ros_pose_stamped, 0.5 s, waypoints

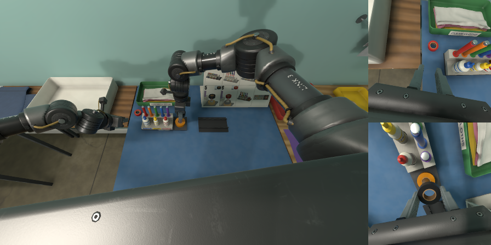R 533 -54 104, 0 0 -100, 97 -24 0, 48. L 533 250 106, 53 -21 -82, -35 -94 1, 28. Camera 117 -10 701, 51 -7 -86, -14 -99 0
right_pose: {position: {x: 0.5330, y: -0.0545, z: 0.1038}, orientation: {x: 0.786, y: 0.618, z: 0.002, w: 0.001}}
right_gripper: {position: 0.0476}
left_pose: {position: {x: 0.5329, y: 0.2504, z: 0.1057}, orientation: {x: 0.938, y: -0.171, z: 0.295, w: 0.058}}
left_gripper: {position: 0.0278}

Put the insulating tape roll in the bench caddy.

right_pose: {position: {x: 0.5245, y: -0.0463, z: 0.0963}, orientation: {x: 0.787, y: 0.617, z: 0.001, w: 0.000}}
right_gripper: {position: 0.0377}
left_pose: {position: {x: 0.5330, y: 0.2510, z: 0.1062}, orientation: {x: 0.938, y: -0.170, z: 0.295, w: 0.058}}
